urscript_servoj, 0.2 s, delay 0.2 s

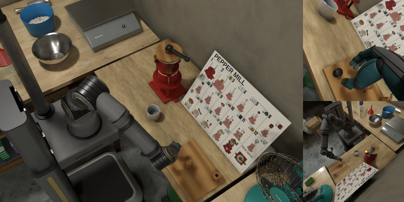R joints 83 28 16 106 36 56 -117, 289 -320 55, 0 0 -100, 91 42 0, 34, tips 13 16 104, 18 63 105, 4 62 105. Torso joints 571. Base. Camera -64 -731 1183, 31 49 -81, 84 -53 0
servoj([1.4559, 0.4912, 0.2802, 1.8437, 0.6365, 0.9744, -2.0437])
rq_move(147)
set_thumb([0.013, 0.016, 0.104])
set_index([0.018, 0.063, 0.105])
set_middle([0.004, 0.062, 0.105])
set_torso([0.571])
set_base([0.000, 0.000, 0.0000])

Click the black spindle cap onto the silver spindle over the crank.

servoj([1.4589, 0.5013, 0.2772, 1.8371, 0.6343, 0.9767, -2.0500])
rq_move(146)
set_index([0.018, 0.063, 0.106])
set_middle([0.004, 0.063, 0.105])
set_base([0.000, 0.000, 0.0001])
